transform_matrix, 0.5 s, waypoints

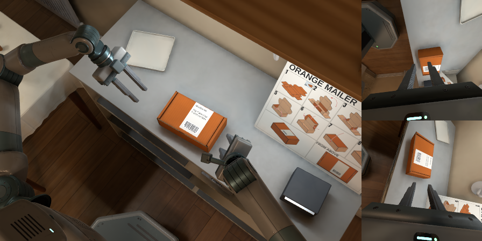R 591 -163 169, 43 42 -80, 87 5 50, 40. L 573 188 170, 4 -57 -82, 100 7 0, 40. Base. Camera 263 -349 1263, 26 30 -92, 60 -80 -9
right matrix: -0.252 0.867 0.430 0.591 0.905 0.054 0.422 -0.163 0.343 0.496 -0.798 0.169; gripper: 0.040
left matrix: -0.055 0.998 0.040 0.573 0.818 0.069 -0.571 0.188 -0.572 0.001 -0.820 0.170; gripper: 0.040
base: 0.000 0.000 0.000

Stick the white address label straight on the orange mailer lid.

done
